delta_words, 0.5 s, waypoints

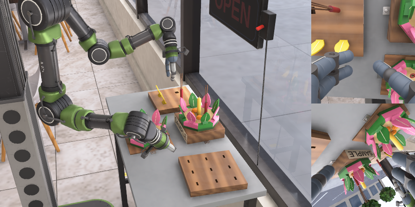R -11 822 1142, 8 62 78, -81 -42 42, 78, tips 0 -48 146, 12 47 147, -12 47 147. L 49 769 1599, -1 100 4, 17 4 -98, 27, tips 0 22 146, 12 -21 147, -12 -21 147. Base. Camera 986, -2 50 87, 100 4 0

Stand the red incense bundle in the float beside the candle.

R right 0 open 1t500500500i500501501m500501500 L right 54 down 12 away 95 tipaway 1 cw 3 open 1t500501500i500500500m500499500 B500500500
